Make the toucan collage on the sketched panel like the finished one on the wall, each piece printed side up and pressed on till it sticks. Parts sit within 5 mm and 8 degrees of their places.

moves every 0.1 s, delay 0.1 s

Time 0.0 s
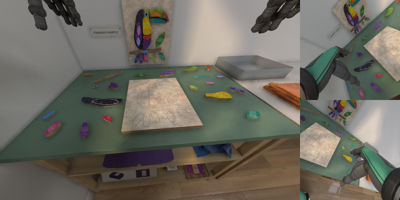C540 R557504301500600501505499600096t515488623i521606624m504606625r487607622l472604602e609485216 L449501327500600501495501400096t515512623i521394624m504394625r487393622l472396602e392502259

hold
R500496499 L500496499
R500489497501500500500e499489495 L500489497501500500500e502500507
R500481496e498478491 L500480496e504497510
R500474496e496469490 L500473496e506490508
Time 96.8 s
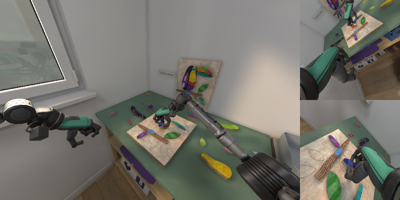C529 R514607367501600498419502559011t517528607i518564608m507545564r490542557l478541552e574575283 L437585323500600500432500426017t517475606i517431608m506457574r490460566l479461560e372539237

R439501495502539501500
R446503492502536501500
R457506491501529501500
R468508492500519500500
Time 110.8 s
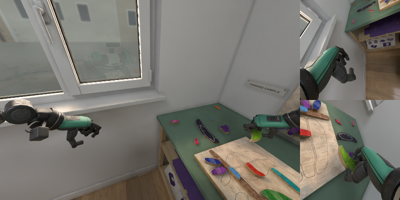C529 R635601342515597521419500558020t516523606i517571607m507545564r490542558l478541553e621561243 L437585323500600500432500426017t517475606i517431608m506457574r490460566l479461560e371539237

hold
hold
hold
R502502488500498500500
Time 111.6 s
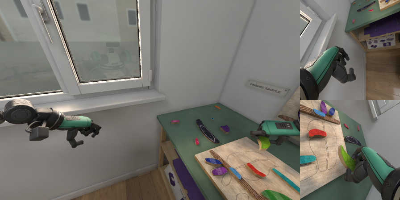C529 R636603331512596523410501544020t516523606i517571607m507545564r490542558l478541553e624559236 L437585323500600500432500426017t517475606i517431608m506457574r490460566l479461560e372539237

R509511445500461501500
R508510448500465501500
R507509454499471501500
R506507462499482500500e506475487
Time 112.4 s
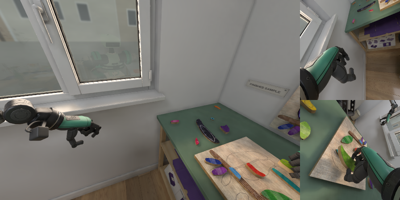C529 R640609300497597526401501485020t516523606i517571607m507545564r490542558l478541553e628540226 L437585323500600500432500426017t517475606i517431608m506457574r490460566l479461560e372539237

hold
hold
hold
R500499499
R500499498
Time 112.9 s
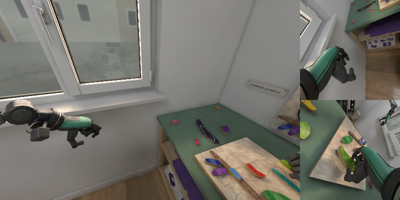C529 R640610300496597526401500485020t516523606i517571607m507545564r490542558l478541553e628541226 L437585323500600500432500426017t517475606i517431608m506457574r490460566l479461560e372539237

hold
hold
hold
R503505500e501523498
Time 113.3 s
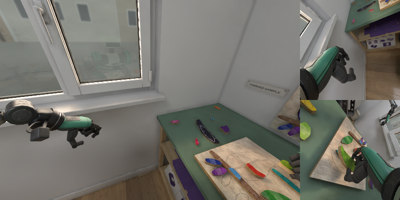C529 R640610300496597526401500485020t516523606i517571607m507545564r490542558l478541553e628538226 L437585323500600500432500426017t517475606i517431608m506457574r490460566l479461560e372539237

R505511500499501501500e499538498
R504515500e498531500
R502512501e498516502
R500509500e498511500
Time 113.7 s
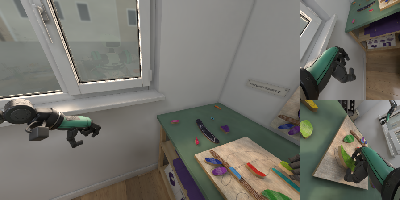C529 R641613299495597525401499486020t516523606i517571607m507545564r490542558l478541553e627548225 L437585323500600500432500426017t517475606i517431608m506457574r490460566l479461560e371539237

R499507499
R500504499
hold
hold
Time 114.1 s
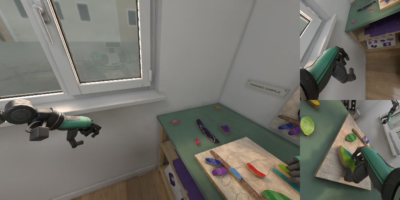C529 R642617299496597525401499486020t516523606i517571607m507545564r490542558l478541553e627552226 L437585323500600500432500426017t517475606i517431608m506457574r490460566l479461560e372539237

hold
hold
Ri500497500
R500500500t500501500i500499500
Rt500499500i500501500
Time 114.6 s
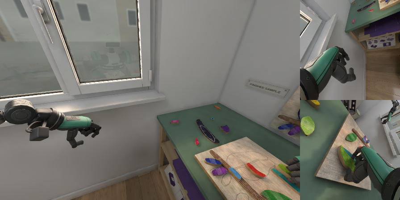C529 R642617299496597525401499486020t516523606i517571608m507545564r490542558l478541553e627552226 L437585323500600500432500426017t517475606i517431608m506457574r490460566l479461560e372539237

Rt500498500
Rt500498500i500502500
Rt500497500i500503500
Ri499504500
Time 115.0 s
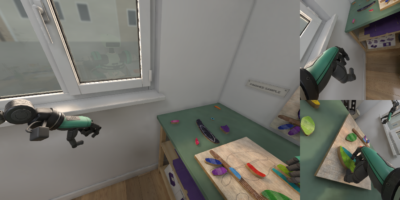C529 R642617299496597525401499486023t516521606i517572607m507545564r490542558l478541553e627552226 L437585323500600500432500426017t517475606i517431608m506457574r490460566l479461560e372539237

hold
hold
Ri500501500
R500499500
R500493500
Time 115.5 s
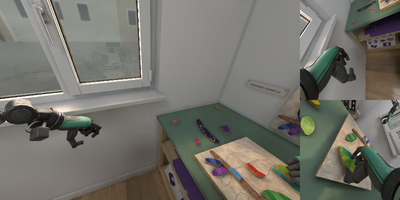C529 R642617299496597525401499486027t516519606i516576607m507545564r490542558l478541553e627552226 L437585323500600500432500426017t517475606i517431608m506457574r490460566l479461560e372539237

R502487500m500500502r500500501l500500501
R514490501i500499500m500499505r500498503l500499504
R523499502m500500506r500497504
R517505503m500500506r500499505l500500503
